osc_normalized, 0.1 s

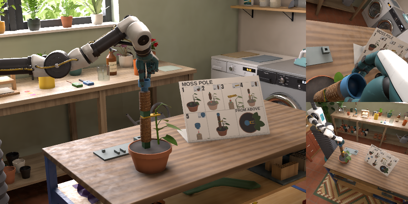R 570 -495 1229, 0 -2 -100, 80 60 -1, 43, tips 15 17 124, 24 74 126, 6 75 125, -10 40 65, -22 39 59. Base. Camera -529 -1811 1636, 63 73 -28, 75 -66 -2

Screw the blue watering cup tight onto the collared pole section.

[0.000, 0.000, 0.000, -0.001, 0.000, -0.102, 0.44, 0.000, 0.000, 0.000, 0.001, -0.009, 0.000, 0.000, -0.008, -0.001, 0.000, -0.001, -0.008, 0.003, 0.003, -0.008, 0.000, 0.000, 0.000]
